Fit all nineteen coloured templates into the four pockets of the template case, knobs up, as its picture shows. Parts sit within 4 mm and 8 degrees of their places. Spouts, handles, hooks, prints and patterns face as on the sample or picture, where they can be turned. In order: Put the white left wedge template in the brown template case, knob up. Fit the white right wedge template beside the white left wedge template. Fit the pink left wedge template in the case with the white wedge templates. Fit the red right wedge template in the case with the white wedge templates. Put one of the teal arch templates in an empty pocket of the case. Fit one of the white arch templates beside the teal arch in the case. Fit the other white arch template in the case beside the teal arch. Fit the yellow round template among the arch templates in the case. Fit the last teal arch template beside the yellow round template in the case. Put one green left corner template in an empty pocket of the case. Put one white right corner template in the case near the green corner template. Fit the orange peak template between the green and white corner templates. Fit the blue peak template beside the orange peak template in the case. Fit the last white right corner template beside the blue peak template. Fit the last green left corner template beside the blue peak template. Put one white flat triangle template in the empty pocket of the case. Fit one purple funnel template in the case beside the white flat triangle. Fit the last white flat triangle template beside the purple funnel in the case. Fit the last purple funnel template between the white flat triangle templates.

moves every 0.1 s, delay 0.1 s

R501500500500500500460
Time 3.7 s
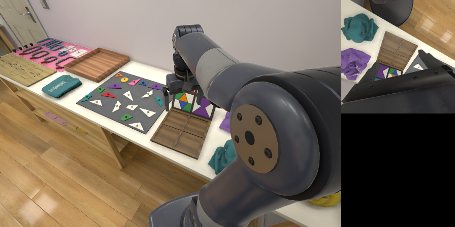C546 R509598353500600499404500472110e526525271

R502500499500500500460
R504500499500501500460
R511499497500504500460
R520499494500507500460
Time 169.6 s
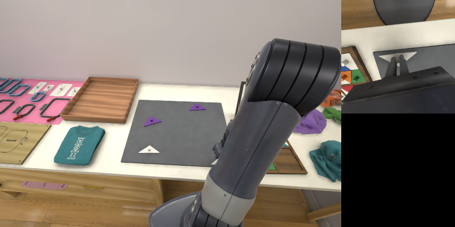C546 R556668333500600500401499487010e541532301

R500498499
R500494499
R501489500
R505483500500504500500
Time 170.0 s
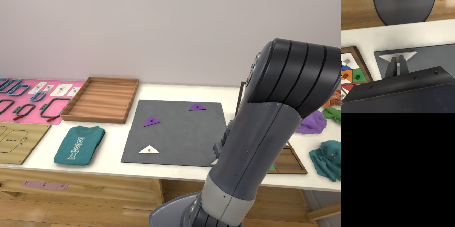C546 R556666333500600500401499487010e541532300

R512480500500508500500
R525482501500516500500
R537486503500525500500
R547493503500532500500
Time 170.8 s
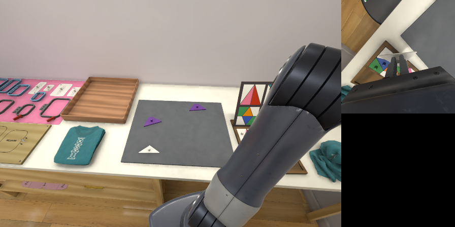C546 R587657335499600500416499555010e549532295

R555500503499537499500
R553500503500535499500
R548501503500533499500
R540504502500527500500
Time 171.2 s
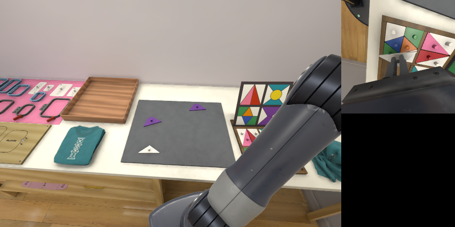C546 R611657336500600500457500591010e562538299

R528507502500519500500
R515511501500511499500
R506515500500505499500
R502513500
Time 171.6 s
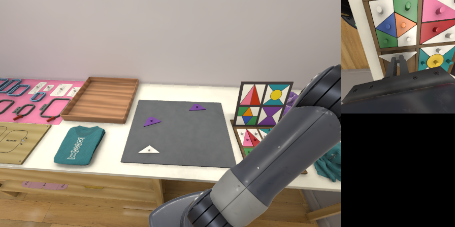C546 R621663337500600500482500598010e572545302

R500509500
R499505500
hold
hold
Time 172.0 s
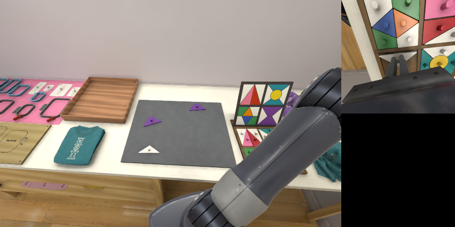C546 R622665337500600500483500598010e573546303

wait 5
R499501499
R499503499
R499504500
R498504500
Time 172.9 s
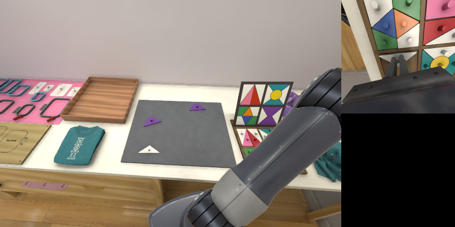C546 R621666337500600500482500598010e574546303

R497503500
R498502500
R499501500
R499501500
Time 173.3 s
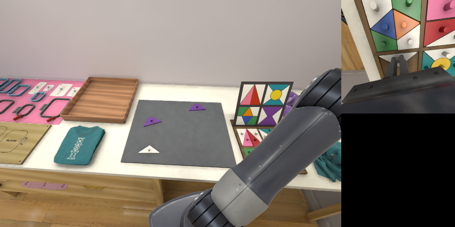C546 R621668337500600500483500598010e574547304

hold
hold
hold
R499499500500500500515
hold
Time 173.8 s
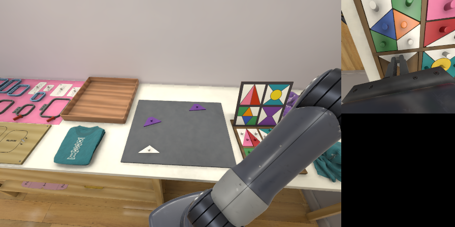C546 R621668337500600500483500598010e574547304

hold
hold
R500497500
R500493500
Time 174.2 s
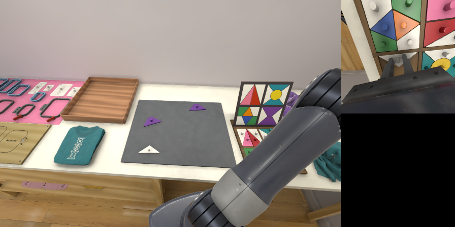C546 R621668337500600500483500598025e574547304

R497489500
R492485502
R482484506500502500500
R471486511500503500500
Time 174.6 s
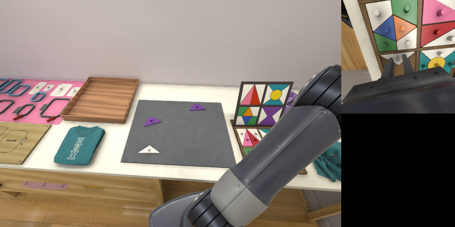C546 R618662338500600500483500599025e571544303

R461491515500504500500
R454496518501504500500
R451500519501504500500
R451500519500505501500
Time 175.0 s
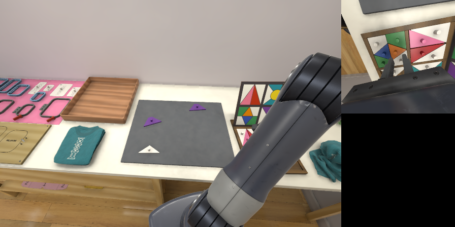C546 R601659345500600500489500599025e561539303

R450500519500505501500
R451500518500505500500
R451500519500505500500
R451500519501505501500
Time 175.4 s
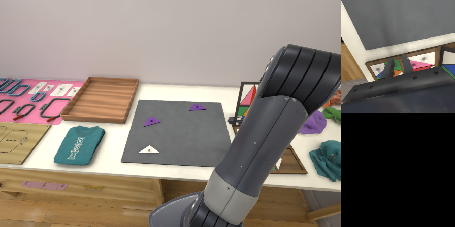C546 R579660353501600500497501600025e551537306

R451501519501504501500
R451501519500504501500
R450501519500505501500
R451500519501505501500
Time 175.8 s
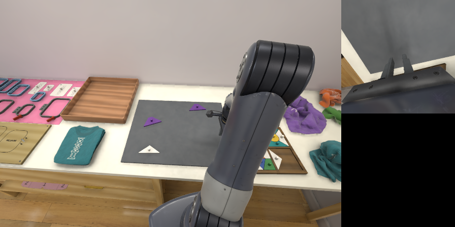C547 R557660361500600499504501600025e541536310

R451500519501505501500
R451500519500505501500
R452501518500505500500
R451501518500504500500
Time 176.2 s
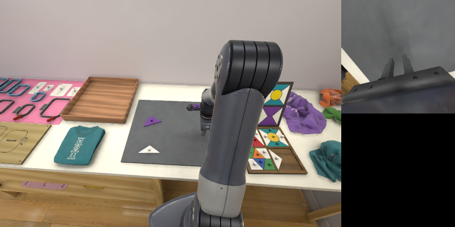C547 R536660369500600500511500599025e532537314

R451500519500504501500
R451500519501505501500
R452500519501505501500
R451501519500505501500
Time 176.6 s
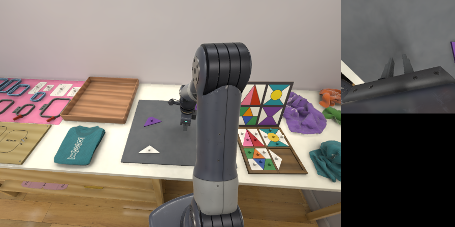C547 R514661378500600500519500598025e522540319

R452501518500505501500
R451500518500504501500
R453500518501504501500
R452500519501505500500
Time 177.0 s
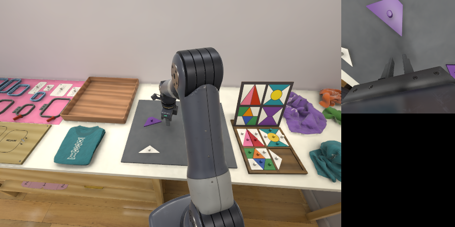C547 R492661386500600500525500597025e512545325

R456500517500505500500
R462500514500504501500
R472500510
R483499506500501501500
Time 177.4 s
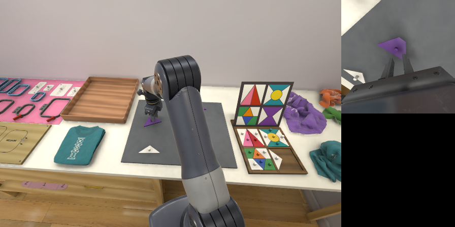C547 R474662393500600500532500595025e502552330

R492499503
hold
hold
hold
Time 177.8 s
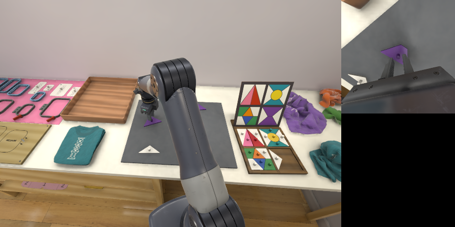C547 R470662394500600500532501595025e499555331

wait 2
R501503499
R501509499
R502513499
R502512499
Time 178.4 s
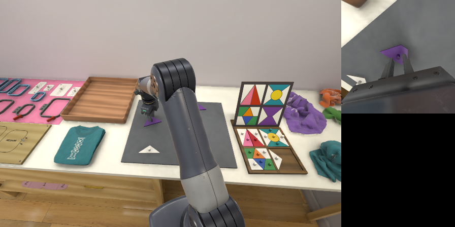C547 R470664394500600500532501595025e499555332

R501509499
hold
hold
R501499499
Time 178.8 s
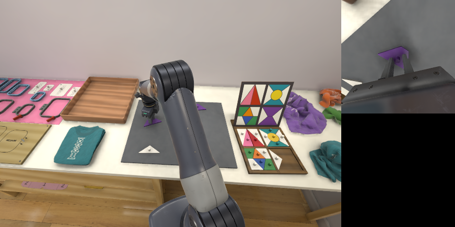C547 R471668394500600500532501595025e498557333

hold
R501499499500501500475
hold
hold
hold
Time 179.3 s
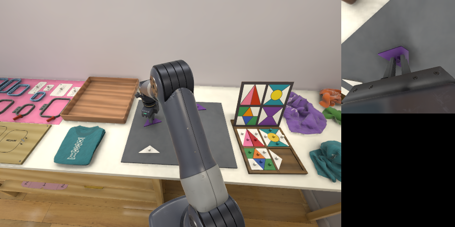C547 R471668394500600500533501594012e498557333

hold
hold
R501497500
R501492499
R504485498501498500500
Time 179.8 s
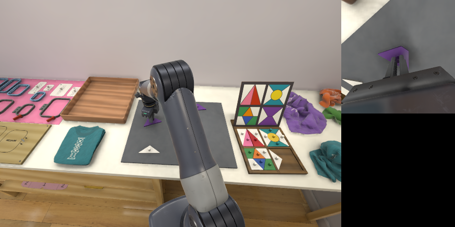C547 R471667394500600500533501594010e499556332

R510480496501495500500
R522479493500490500500
R537483488500482499500
R550490484500476499500
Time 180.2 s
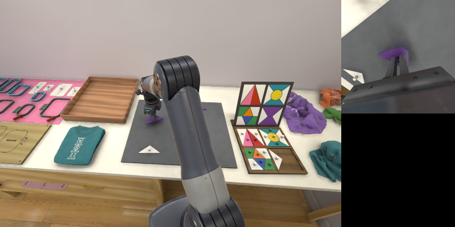C547 R478659392500600500521500598010e505549327

R559495482500471500500
R564498480499469500500
R563500480499469499500
R565500479500468499500
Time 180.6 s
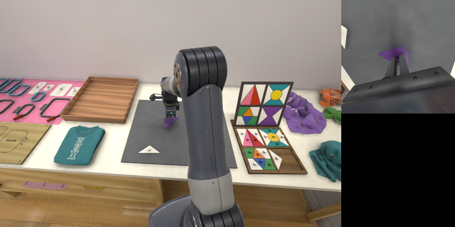C547 R503657384499600500478500598010e518542321

R565500479500468499500
R565499480500468499500
R564499480500468499500
R563500480500469499500
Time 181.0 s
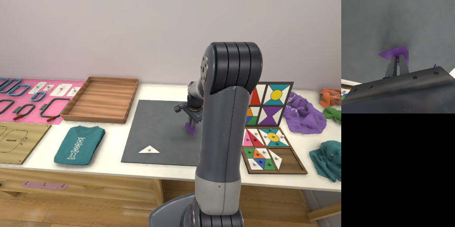C547 R531657376499600500435499576010e530538316

R565500480500468499500
R565500480500467499500
R564500480499468498500
R563499480499469498500
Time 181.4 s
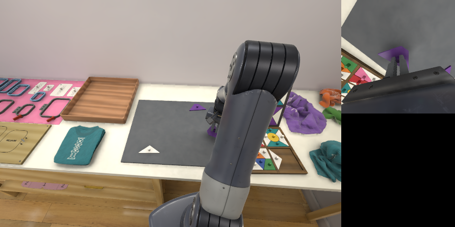C547 R559658367499600501407499537010e542537312

R565499480500468499500
R564500480500468499500
R564500481499468499500
R564500481499468499500
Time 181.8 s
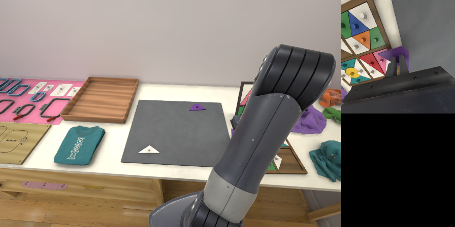C546 R583658359499600500400499496010e552538309

R565500481500468499500
R564499481500468499500
R562499481500469499500
R553502484500474499500
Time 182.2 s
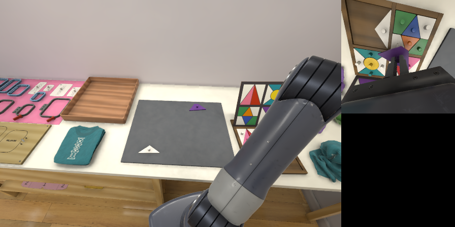C546 R615658350499600500417499445010e569545306

R541505487499480499500
R527509492499486499500
R513512497500493499500
R504512500
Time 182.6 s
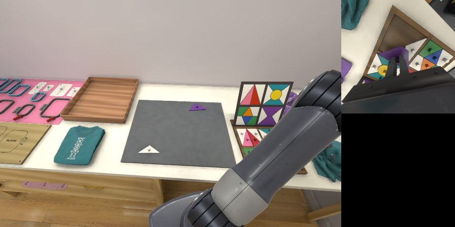C546 R631661345499600500434499424010e577550306

R500511500500499500500
R500506500
R499502500
hold
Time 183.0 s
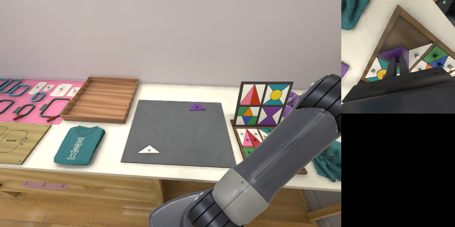C547 R632665345500600500436500424010e578552307

hold
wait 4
R500500500
R499502500
R499503500
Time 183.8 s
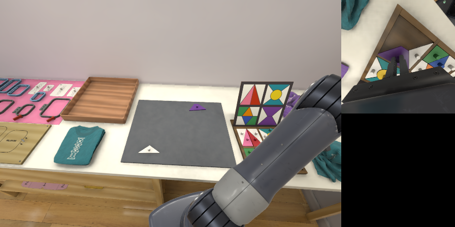C546 R631665345500600500435500424010e578552307

R499504500
R499504501
R498503502
hold
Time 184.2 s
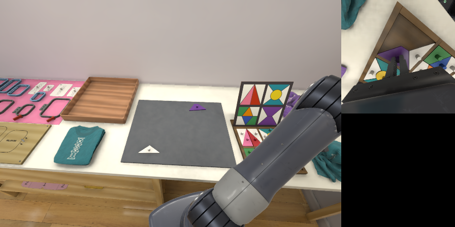C546 R631667345500600500435500424010e579553308

R498501500
hold
hold
R500499500
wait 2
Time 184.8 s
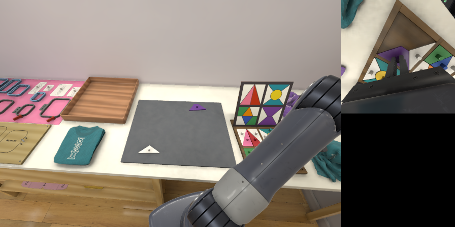C546 R631668346500600500435500424010e579553308

R499500500500501500515
hold
hold
hold
R500497499
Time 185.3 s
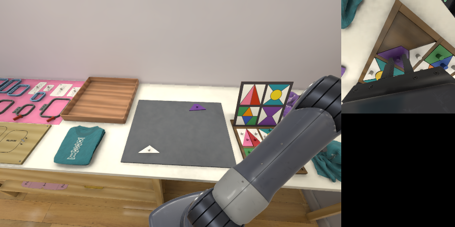C546 R631668346500600500435500424025e579553308

R500493499
R497488500
R492485500500502500500
R481485500500506500500
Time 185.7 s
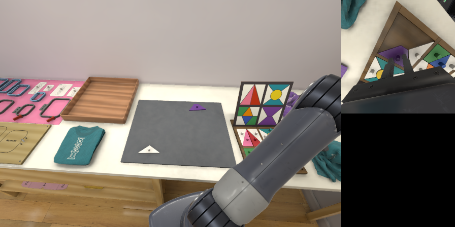C546 R630665346500600500435500424025e578552308

R469487500500511500500
R458491500500514500500
R452497501500516500500
R449500501500517500500
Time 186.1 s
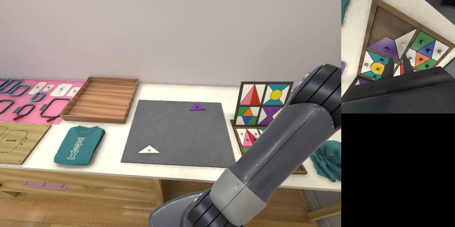C546 R618660346500600500424500435025e569545306

R447500501500518500500
R448499500501518500500
R448500500501518501500
R448500501500517501500
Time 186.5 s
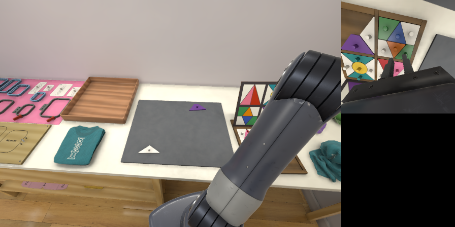C547 R595660346501600500409501458025e557538304

R448500501500517501500
R448501501500518501500
R448501501500518501500
R449500501501518501500
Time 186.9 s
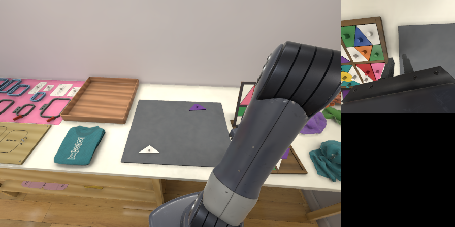C546 R572660346500600500401500484025e546534303

R449500501501518501500
R448501501500518501500
R447501501500518501500
R448501501500518501500
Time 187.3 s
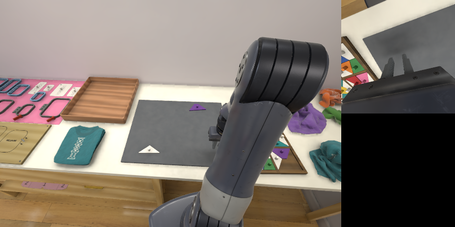C546 R549660347500600500401500511025e535531301

R448501501500518501500
R448500502500518501500
R448500502500518501500
R448501501501518501500
